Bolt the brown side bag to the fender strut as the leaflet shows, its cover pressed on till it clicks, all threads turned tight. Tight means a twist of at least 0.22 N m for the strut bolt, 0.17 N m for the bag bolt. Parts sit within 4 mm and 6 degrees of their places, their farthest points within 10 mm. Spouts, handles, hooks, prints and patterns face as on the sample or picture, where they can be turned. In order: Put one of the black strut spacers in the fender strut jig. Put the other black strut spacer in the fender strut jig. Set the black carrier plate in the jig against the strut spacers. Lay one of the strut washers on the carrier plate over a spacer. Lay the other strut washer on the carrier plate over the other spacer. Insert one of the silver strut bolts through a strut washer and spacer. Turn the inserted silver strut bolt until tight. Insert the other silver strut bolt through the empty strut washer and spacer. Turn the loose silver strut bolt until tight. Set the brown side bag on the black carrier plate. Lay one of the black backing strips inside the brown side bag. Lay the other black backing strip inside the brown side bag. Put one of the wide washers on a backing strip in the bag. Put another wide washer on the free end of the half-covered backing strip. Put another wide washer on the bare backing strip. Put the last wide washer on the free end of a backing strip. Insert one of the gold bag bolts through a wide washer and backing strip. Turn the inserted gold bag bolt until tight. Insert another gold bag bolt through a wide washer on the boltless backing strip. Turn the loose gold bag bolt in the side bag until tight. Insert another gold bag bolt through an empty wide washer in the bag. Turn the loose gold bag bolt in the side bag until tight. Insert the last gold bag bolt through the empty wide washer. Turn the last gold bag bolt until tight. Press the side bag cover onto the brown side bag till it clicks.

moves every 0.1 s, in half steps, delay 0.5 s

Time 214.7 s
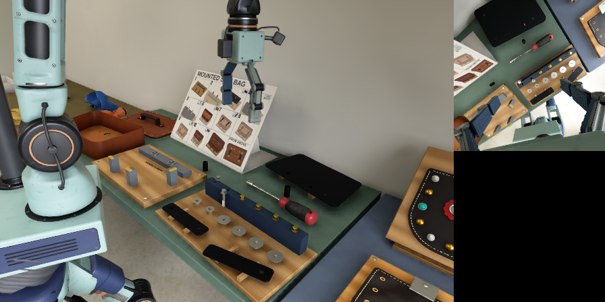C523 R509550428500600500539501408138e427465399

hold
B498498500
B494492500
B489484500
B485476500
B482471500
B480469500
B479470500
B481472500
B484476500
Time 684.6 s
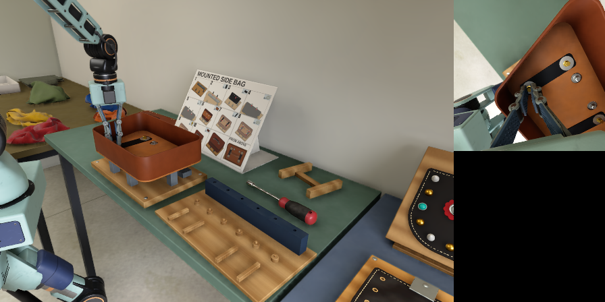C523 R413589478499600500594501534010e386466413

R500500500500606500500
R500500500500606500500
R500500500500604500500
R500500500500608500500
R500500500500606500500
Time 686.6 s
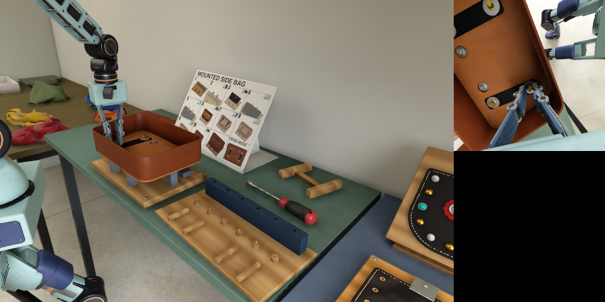C523 R413589478499600500420500441020e384466414

R500500500501390499500
R500500500501388499500
R500500500500388500500
R500500500500388500500
R500500500500390500500
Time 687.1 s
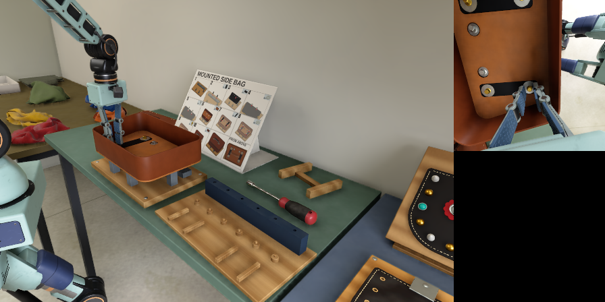C523 R413589478499600500452500412020e384466414

R500500500500390500500
R501500501500390500500
R500500500500388500500
R500500500500390500500
R500500500500388500500
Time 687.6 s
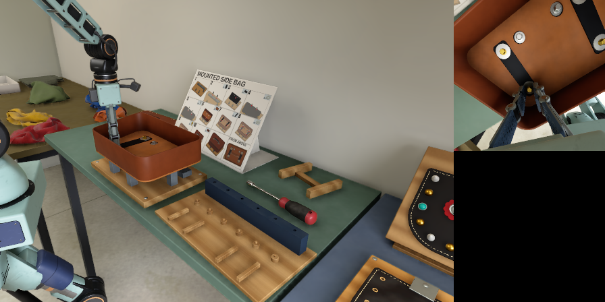C523 R413589478499600501553501415020e385466413

R500500500500390500500
R500500500500390500500
R500500500503390500500
R500500500503388500500
R500500500500388500500
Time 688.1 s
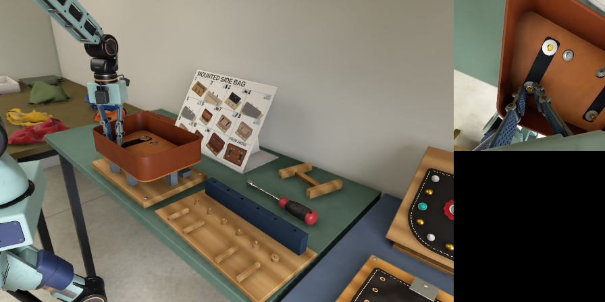C523 R413589478499600500600501503020e386466413

R500500500499390499500
R500500500500396500500
R499500499500436500500
R500500500500476500500
R500500500
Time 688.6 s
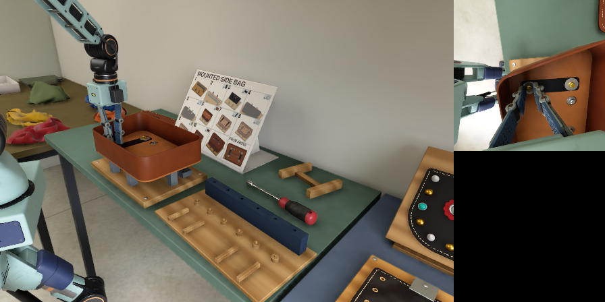C523 R413589478499600501548500588020e387466412

hold
R500500500500502500488
hold
hold
hold
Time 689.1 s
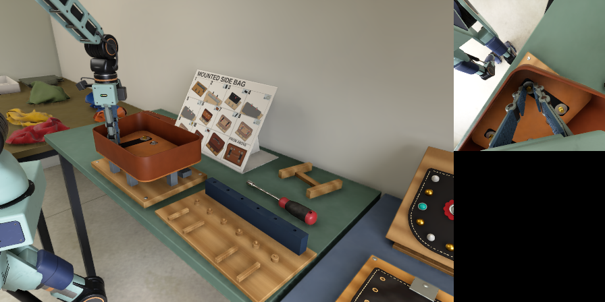C523 R413589478499600500489500599020e388467412

R501500501500508500500
R500500500500546500497
R500500500500588500500
R500500500500608500500
R501500501499610499500
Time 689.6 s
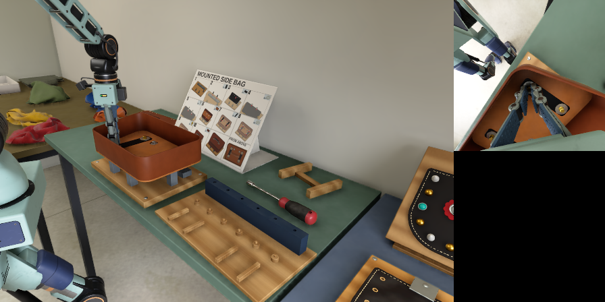C523 R413589478499600500489500599010e388467412

R501500501499612499500
R501500501500610500500
R501500501501612499500
R501500501499610499500
R501500501499610499500
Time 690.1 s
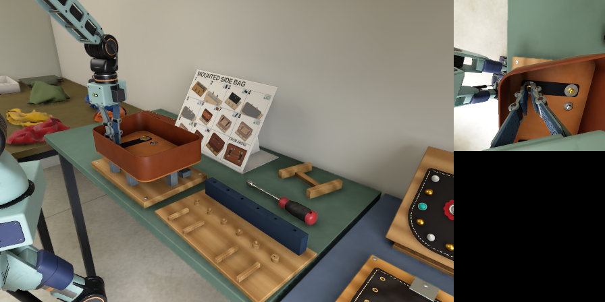C523 R413589478499600500552501585010e387466413

R501500501500610500500
R501500501501612499500
R501500501499612499500
R501500501499610499500
R501500501500612500500
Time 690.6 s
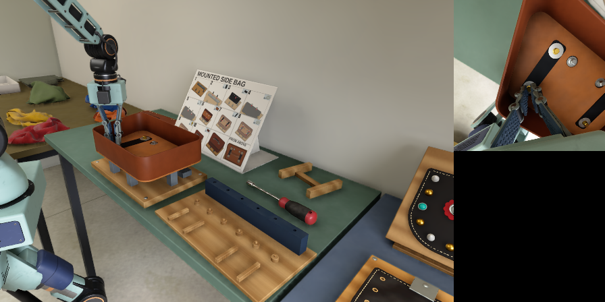C523 R413589478499600499600501498010e386466413

R501500501501612499500
R501500501500610497500
R501500501499610499500
R501500501500610500500
R503500500501612499500
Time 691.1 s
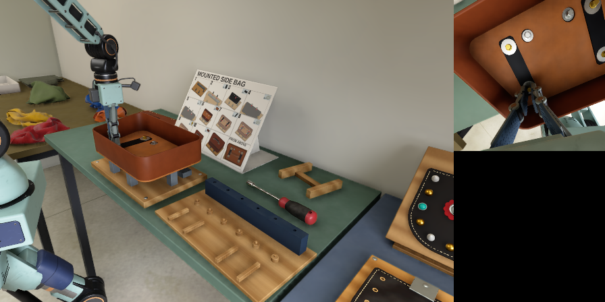C523 R413589478499600499548499412010e386466414

R501500501500604497500
R501500501500566500500
R500500500500522500500
hold
hold
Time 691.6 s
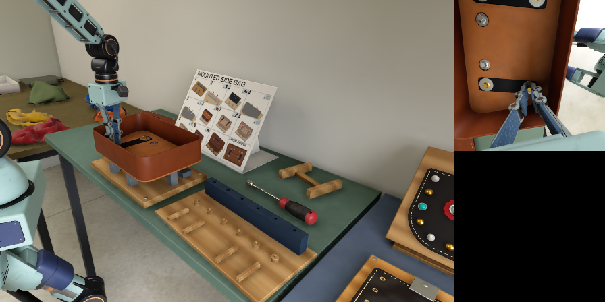C523 R413589478498600499449498414010e385466415

R501500501500500500510
hold
hold
hold
R499500499500492500500
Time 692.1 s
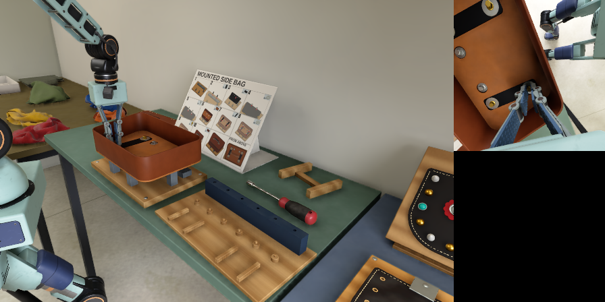C523 R413589478499600499419499441010e384466415

R499500499500454500500
R500500500501412501500
R500500500501392501500
R500500500501388501500
R500500500501388501500
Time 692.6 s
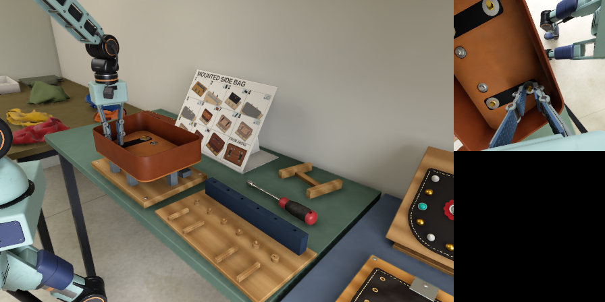C523 R413589478499600499420498440020e384466415

R500500500501388501500
R500500500501388501500
R501500499500390500500
R500500500500390500500
R500500500501390501500
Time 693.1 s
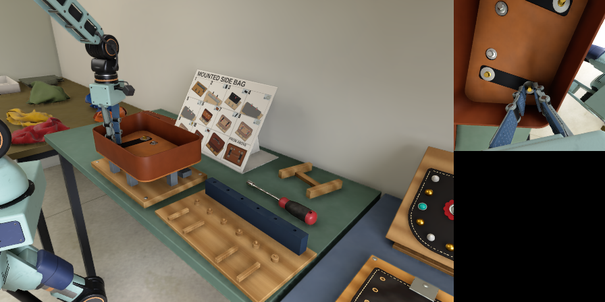C523 R413589478498600500492499400020e385466414

R500500500501390501500
R500502500501388501500
R500502500501390501500
R500500500501390501500
R500500500501388501500
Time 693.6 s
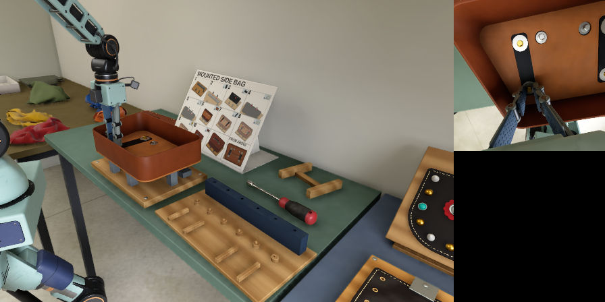C523 R413589478499600499576500435020e386467414

R500500500501390501500
R500500500501390499500
R500500500501388499500e510500493
R500500500501390501500
R501500499501396501500
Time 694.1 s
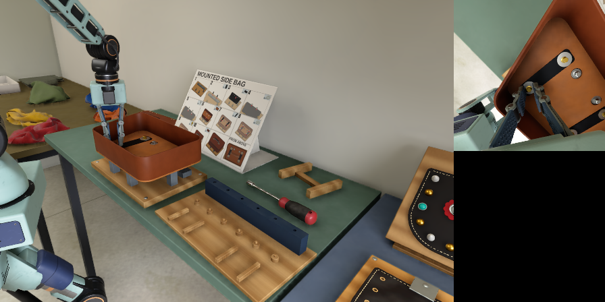C523 R413589478498600499590502543020e387467414

R499500501501434501500
R499500501500478500500
R500500500
hold
R501500499500502500488
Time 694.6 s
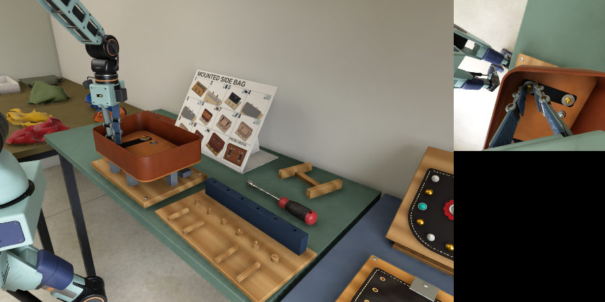C523 R413589478499600499508501600020e389467413

R501500499
hold
hold
hold
hold
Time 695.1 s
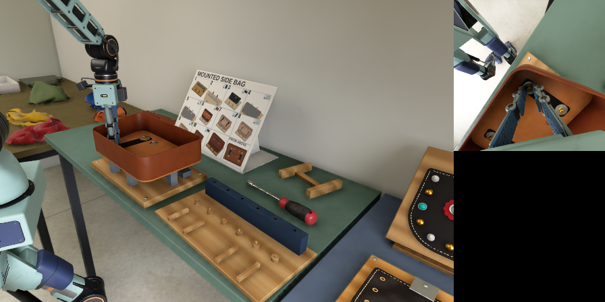C523 R413589478499600499489501599020e390467412

R500500500500506500497
R500500500500542500500
R500500500499582499500
R500500500499602499500
R499500501499606499500
R499500501500606500500
